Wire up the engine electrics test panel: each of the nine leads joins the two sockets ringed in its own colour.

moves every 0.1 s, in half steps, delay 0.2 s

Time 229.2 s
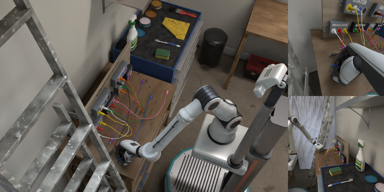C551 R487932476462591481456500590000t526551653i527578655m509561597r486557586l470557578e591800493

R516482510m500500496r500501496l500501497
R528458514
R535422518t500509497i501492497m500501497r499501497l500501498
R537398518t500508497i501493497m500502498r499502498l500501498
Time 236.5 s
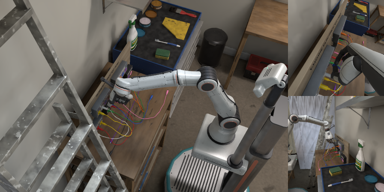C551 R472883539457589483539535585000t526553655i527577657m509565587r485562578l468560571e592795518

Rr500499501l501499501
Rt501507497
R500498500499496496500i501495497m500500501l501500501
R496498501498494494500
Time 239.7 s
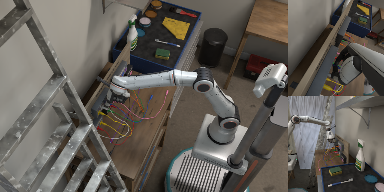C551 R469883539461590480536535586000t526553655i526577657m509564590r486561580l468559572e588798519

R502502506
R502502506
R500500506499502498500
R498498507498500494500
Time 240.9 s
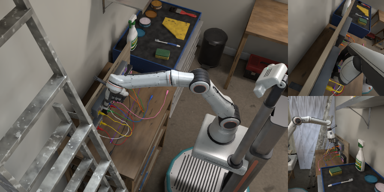C551 R467883540465591479538534586000t525553655i526577658m509564590r486561580l468559572e584801519

Rt503523487i505478485
R495496506t501508496i502492496m499500500l501500500
R501496504t500499500i501500500m500500501l500499500
R503496503t500498500i500501500
R507496502i499502500
R513490500t501498500i499503500
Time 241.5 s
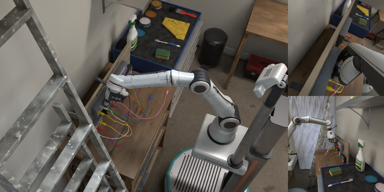C551 R467882540464591479538534586000t524551655i527578658m509564590r486561580l468559572e584800519

R521482500t501495500i499507500m500499502r500499502l500499502
R537476497t500493499i499508499m500499507r500500505l502497504
R551474488500498500500t500500499i500502499m499499508r500499506l501498507
R559480469504492501500t500498499i500503499m499500509r500495507l501499505
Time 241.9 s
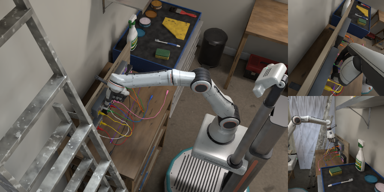C551 R470880540464591479538534586004t525548655i525583658m509563591r486561581l468558573e589797519

R556488451510482499500t500506500i501496500m499499510r500496510l501499508
R535500437516470499500t499506500i500495500
R514510429520462502500
R504516425520460504500i500494499m500500501
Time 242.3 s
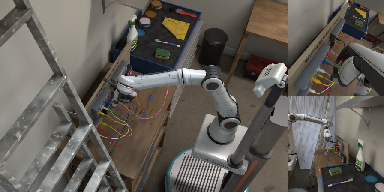C551 R482877530466592481525528593001t525550654i526583657m508562605r486556593l470555583e601790515

R504516425521460506500t500502500i500494499
R503516428519458509500t501503500i501494499
R503518428518458511500t500503500i501495500
R503520430516458512500t500504500
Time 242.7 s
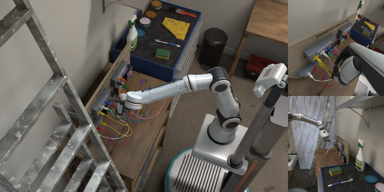C551 R482881514468594486494513599000t524554654i526577657m509561605r486557594l470555584e606788511

R503526428517458514500t500504500
R501536430515458514500t500504500
R503552434511458515500t501506497i502492496m500500499r500501498l500501499
R504586451506470513500t501502498i501495498m500500495r500500496l501501496
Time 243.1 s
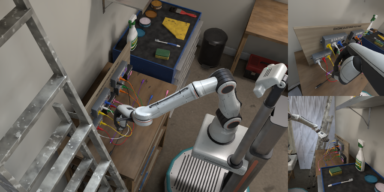C551 R481886500464592488467499594000t524557655i527575657m509561605r486557594l470555584e610787508

R506616471502482508500t500500499i500497499m500500497r500500497l501501497
R503620489501492504500t500497499i499503499l501500499
R502602499t500490501i499511500m500500502r500500502l500500502
R503572503t500487501i498516500m500500503r500500503
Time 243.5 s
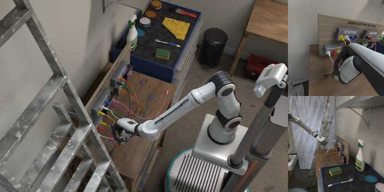C551 R481909490460591485449491585000t524556654i527574657m509561602r486557591l470556581e602791503

R504548505t500489500i498513500m500500503l500500503
R504520505i498507500
R501506504
Rt500499500
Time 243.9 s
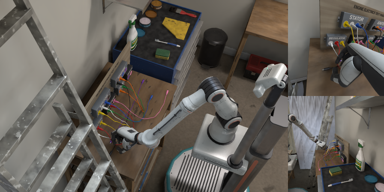C551 R481921491460590485449491585011t524543654i525590657m509561605r486557594l470556584e596795501

hold
R503496501
hold
hold
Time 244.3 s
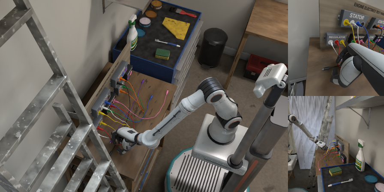C551 R481921491460590485449491586012t524542654i525590657m509561605r486557594l470556585e596795501

R501496502
hold
hold
hold
R487512491
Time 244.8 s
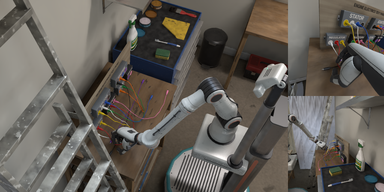C551 R481921491460590485449491586012t524542654i525590657m509561605r486557594l470556585e596795501

R472526484
R464538478
R464542480
R477538488
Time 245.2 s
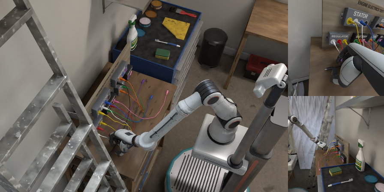C551 R476926488460590485449491586012t524542654i525590657m509561605r486557594l470556585e590799498

R492528496
R502512499i500501500
Rt500502502i500497500
Rt499503502i500495500
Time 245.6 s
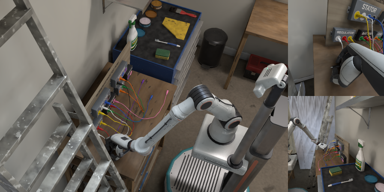C551 R473931486460590485449491586011t525544653i525591657m509561605r486557594l470556585e585803496

hold
R501508504t499502501i501494500
Rt499502501i501494500
Ri501494500
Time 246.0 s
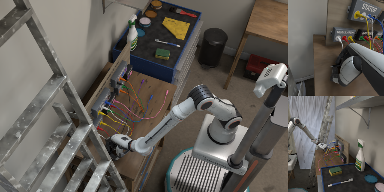C551 R473931485460590485449492586006t525547654i525586657m509561605r486557594l470556585e585803496

Rt499502501i501494499
Rt499502501i500499499
Rt499503501
Rt499501500i500497499l500500499
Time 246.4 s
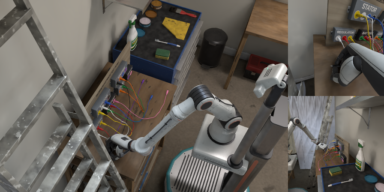C551 R473931485460590485449492586001t526548653i526580657m509561605r486557594l470556585e585803496

Rt499504499i501492497m500500496r500501496l500500497
Rt500508497i502488495r500500496l501500496
Rt500510497i502488495m500500495r500500496l501501496
Rm500500495r500500496l501501496
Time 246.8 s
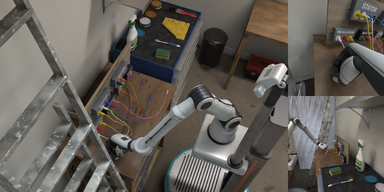C551 R473932485460590485449492586000t526550653i527577655m509561602r486557591l470556582e585803496

Rt500511496i502490495r500500496
Ri502490495m500500496r500501496l501501497
Rt500512496m500500496r500501496l500501497
R505504503500498500500i502489495m500500496r499501496l500501497
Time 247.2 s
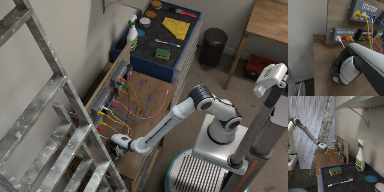C551 R473931485460590485449492586000t526550653i527576656m509561597r486557586l470557578e585803496

R517492501496494495500m500500496r499501496l500501497
R535478499493492492500m500501496r499501497l500501497
R556468504493496490500t500511496i501490495r500501497
R571466507495504489500t500512495i501489494m500502498r500502498l500501498
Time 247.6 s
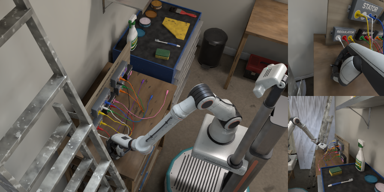C551 R478929485464591480445496584000t525550655i527576657m509562591r486559581l469559574e588800498

R583478512495514491500i502488493
R592488520498524492500t501512494r499502499
R594494525498530494500
R595492529498532494500
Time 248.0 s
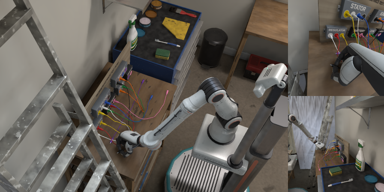C551 R493925488467592481454501589000t525551655i527576657m509563589r486560580l469560572e599793501

R587488538496534493500
R577484547492534494500
R568480558489534493500
R559474568489534493500
